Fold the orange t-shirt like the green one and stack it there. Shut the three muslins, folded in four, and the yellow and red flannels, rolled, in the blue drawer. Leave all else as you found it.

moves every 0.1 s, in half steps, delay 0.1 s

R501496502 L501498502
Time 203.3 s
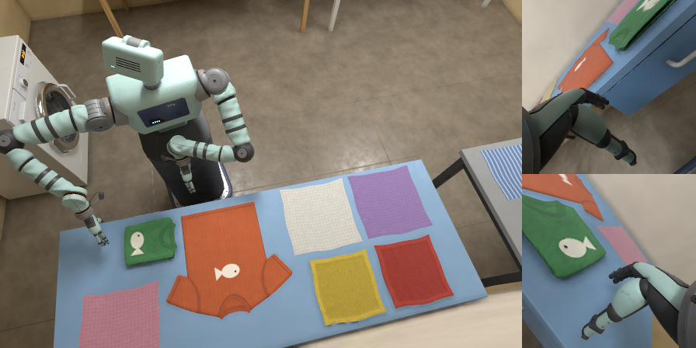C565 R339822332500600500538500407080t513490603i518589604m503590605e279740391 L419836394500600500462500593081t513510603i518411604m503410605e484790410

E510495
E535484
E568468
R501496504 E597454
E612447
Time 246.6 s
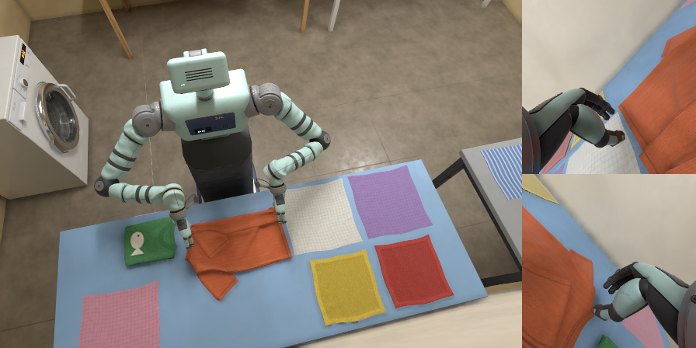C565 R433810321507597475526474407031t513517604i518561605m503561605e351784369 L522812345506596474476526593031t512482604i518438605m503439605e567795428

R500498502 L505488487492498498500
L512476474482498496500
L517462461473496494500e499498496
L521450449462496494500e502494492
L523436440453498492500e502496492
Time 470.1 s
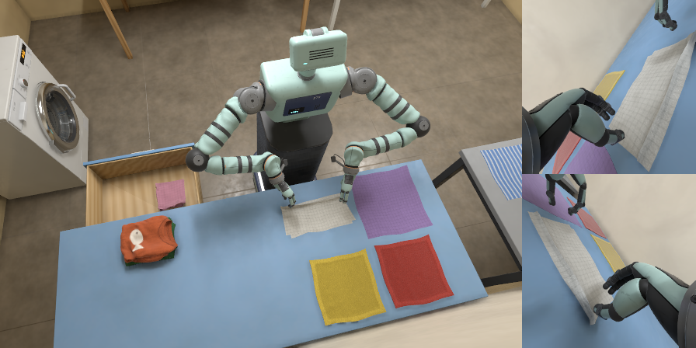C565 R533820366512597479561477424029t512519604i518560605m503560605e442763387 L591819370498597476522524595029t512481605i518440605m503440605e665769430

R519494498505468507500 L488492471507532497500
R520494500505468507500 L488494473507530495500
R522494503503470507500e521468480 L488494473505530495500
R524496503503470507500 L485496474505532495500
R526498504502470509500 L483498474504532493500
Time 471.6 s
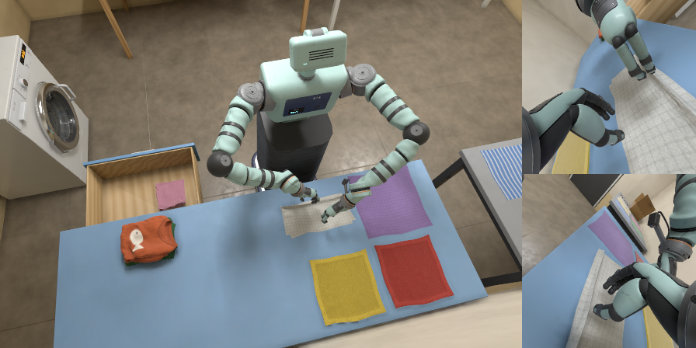C565 R556824369504599490600497502029t512519604i518560605m503560605e471739370 L574823347501599489590503543029t512481605i518440605m503440605e643747405

R535508510499468506500e608428492 L471512485501530494500
R529506509499476504500e608432502 L476508488501524496500
R519504506499484504500 L481506492498518498500
hold
R501498504500498500500 L498498502500502500500
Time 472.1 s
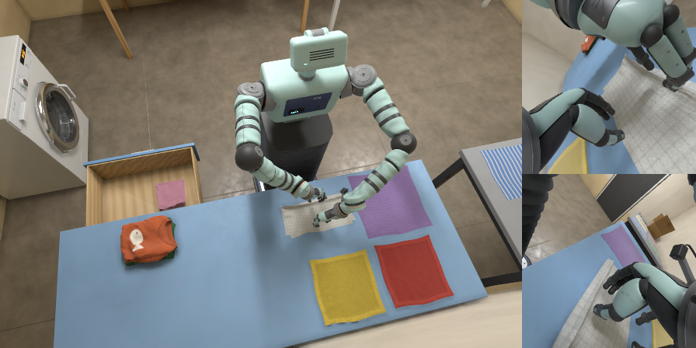C565 R562826370502599490598500521029t512519604i518560605m503560605e493725370 L568826344502599490597500524029t512481605i518440605m503440605e637756402

R499498504
hold
hold
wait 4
R501498504
R508500510
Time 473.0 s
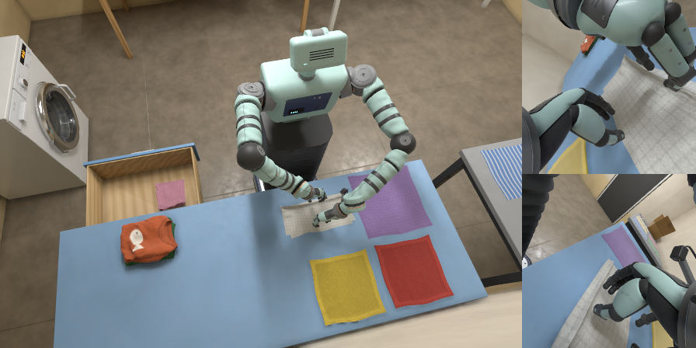C565 R562826370502599490598500522029t512519604i518560605m503560605e494725370 L568826344502599490597500524029t512481605i518440605m503440605e637756402

R519504517498498498500
R530504523497498495500e476554488
R535500526499500494500e462580487
R528494521499502496500e453592491
R516488510e447596498
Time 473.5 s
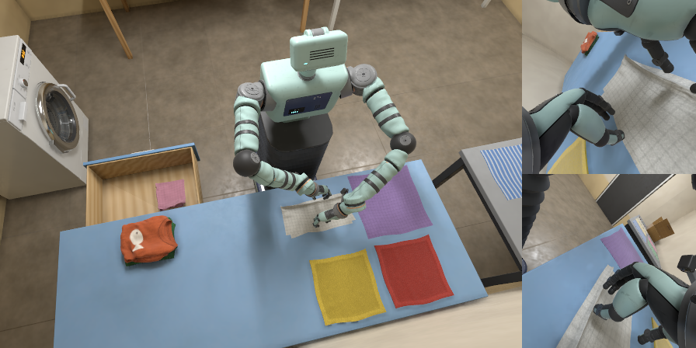C565 R570827374505599489598497522029t512519604i518560605m503560605e486741368 L568826344502599490597500524029t512481605i518440605m503440605e637756402

R500482498500502500500e441598509
R482480490e439592517
R469482483502500502500e442580522
R463486481501500504500e452564522
R467490484e465544521 L500496502
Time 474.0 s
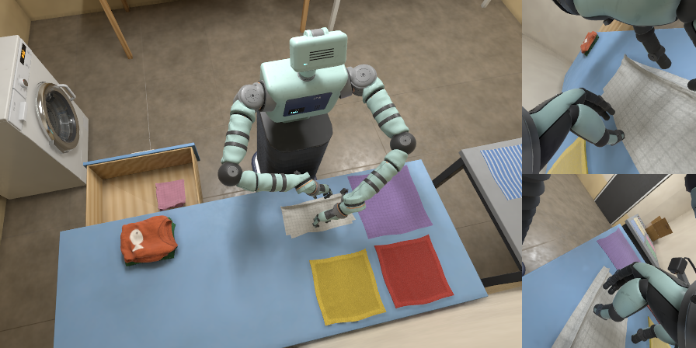C565 R566823372503599490598499521029t512518604i518560605m503560605e470764372 L568826344502599490597500524029t512481605i518440605m503440605e637756402

R479494491500498502500e481526512
hold
hold
hold
hold
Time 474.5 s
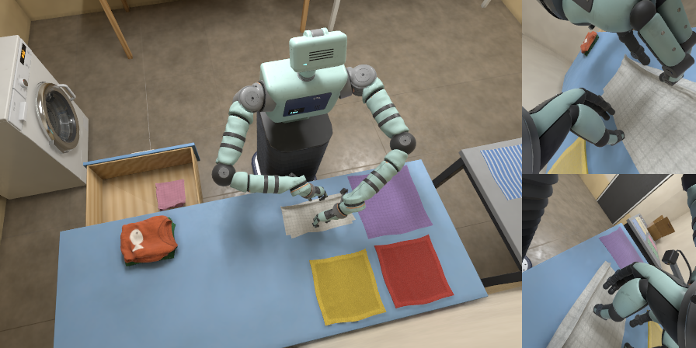C565 R562822370502599490598500522029t512519604i518560605m503560605e468767374 L568826344502599490597500524029t512481605i518440605m503440605e637756402

R500496502
hold
R500502502 L500498502
R500510500 L500500502
R500518500 L498506500
R500528498 L498514500
R500534498 L498520500
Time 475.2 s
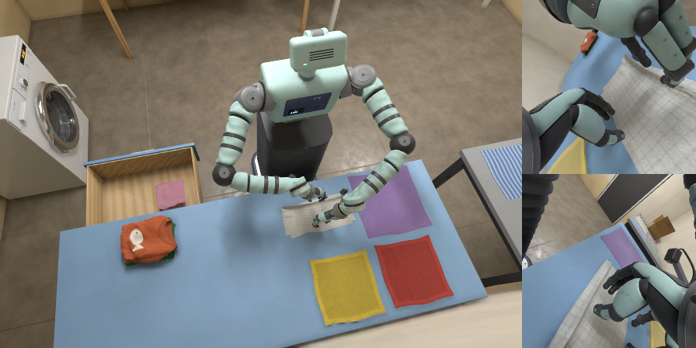C565 R562825369502599490598500522029t512519604i518560605m503560605e468769374 L568827343502599490597500524029t512481605i518440605m503440605e636758401

R500534502 L500524500
R500530502 L500524502498502498500
R500522502 L499520504
R500512502 L499512504500500500500
hold
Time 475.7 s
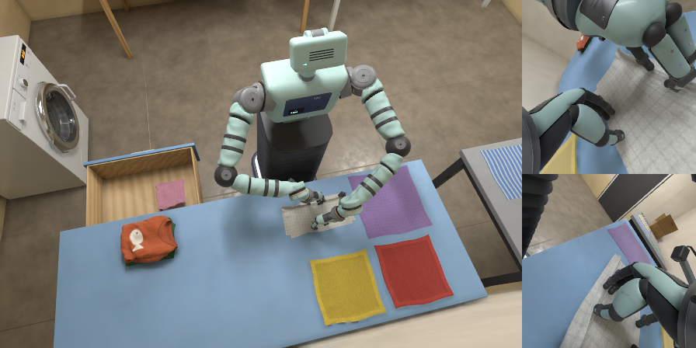C565 R562834369502599490598500522029t512519604i518560605m503560605e469774376 L568834343503599490597499523029t512481605i518440605m503440605e634762402

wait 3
R500498502t501499501 L502500502
R500500502
R500502502i500501500
L502502502
R500502502 Li499500500
Rt501500500 L500504500
Lt501501500
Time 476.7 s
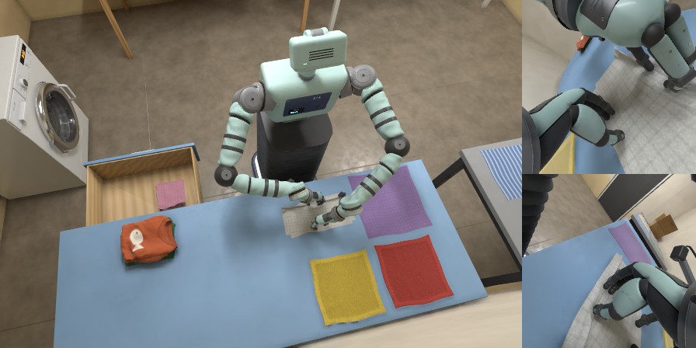C565 R562834369502599490598500522030t512518605i517560605m503560605e469774376 L568834343502599490597500523029t512481605i518440605m503440605e634763402

R500504500t501500499
Rt501503499i501498500m500498500 Lt501498500i500502500m500502500
Rt501509498i500496499m500498499 L502504502t501490498i500505499m500503499
R500502502t502518496i500490498m500495498 Lt502479494i500512497m500506498
Rt502526491i499484495m500492497 Lt503472490i500518495m500509497
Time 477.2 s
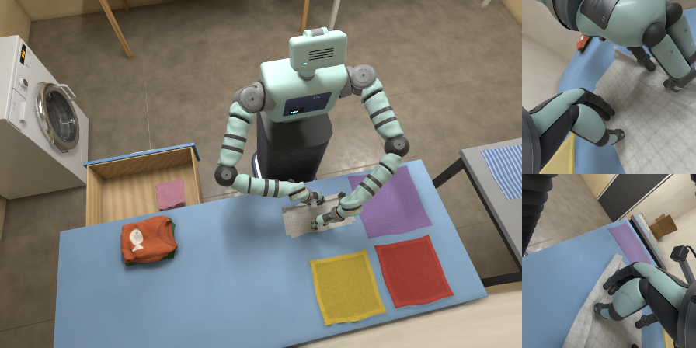C565 R562834369502599490598500522019t513525603i518557604m503558604e469775376 L568834343502599490597500523018t513474603i517444604m503443604e634763402

R498502502t503525490i499484495m501491497 Lt503476490i500516495m501509497
R500502502t502519491i500487495m501492498 Lt502484493i500512496m501508498
Rt502510496i500491497 Lt501490496i499508498m500504500
R500502502t501506498i500493498m500497500 L502502502t500495499i499506499m500501501
Rt500501501i500496500m500499501 Lt499498500i499504499m500500501
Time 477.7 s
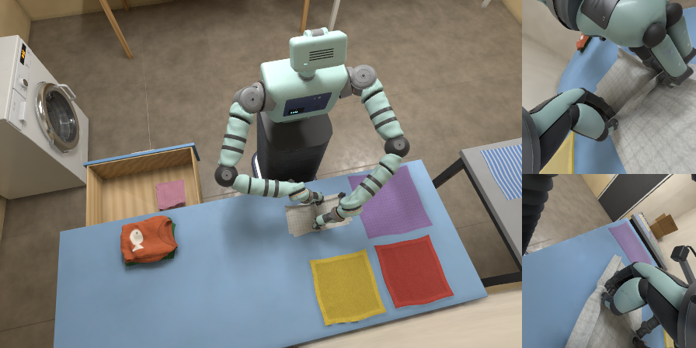C565 R562835369502599490598500522000t514538599i517550603m504551603e469775376 L568835343503599490597500523000t514463600i517451603m504451603e634763402

Rt500498502i500497501 L500504502t499501501i500502500m500499501
Rt500496503i500499501m500500501 Lt499503502i500501501
Rt500496502 Lt499504502i500499501m500498501
Rt500497502i500501501 L502506502t500504502
Rt500497501i500502501 Lt500504501i500497501m500498501
Rt500494502m499500501 L502504502t500506502m500500501
Rt501500500i501501500 Lt500500501i500498501m500500501
Rt501506499i500498500m500498500 Lt501493498i500502499m500502499
